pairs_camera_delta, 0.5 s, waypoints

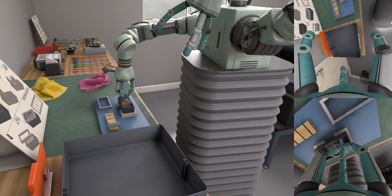R -109 -15 1018, -7 86 51, 64 -35 68, 0, tips 0 -7 146, 9 5 147, -6 3 146. L 100 -160 604, -43 76 49, 78 4 62, 142, tips 0 82 147, 71 -41 147, -71 -41 147. Base. Camera 513, 1 -90 -44

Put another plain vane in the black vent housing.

R: position x=+0 y=+11 z=+6 rotation rx=+0.0 ry=+0.0 rz=+0.1 grip=-1 thumb thumb_x=+0 thumb_y=+1 thumb_z=+0 index index_x=-1 index_y=-2 index_z=-1 middle middle_x=+1 middle_y=-1 middle_z=-1 | L: position x=+0 y=+0 z=+0 | base forward=+0 left=+0 turn_left=+0.0
